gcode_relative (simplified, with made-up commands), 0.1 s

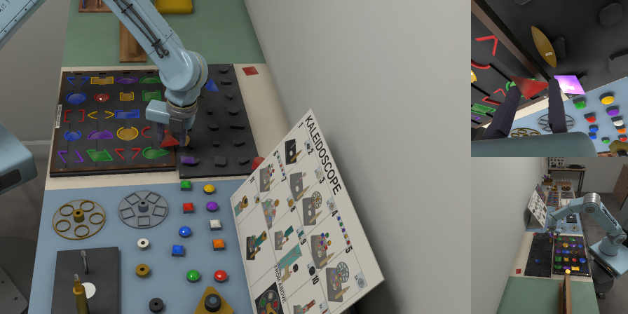R 429 -351 852, -1 2 -100, 54 -84 -3, 40. Base. Camera -188 -1061 1672, 56 48 -68, 71 -70 8

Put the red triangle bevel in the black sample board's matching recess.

G91 G1 X-17.4 Y7.4 Z-0.5 A-0.2 B0.7 C-9.9 S30.5
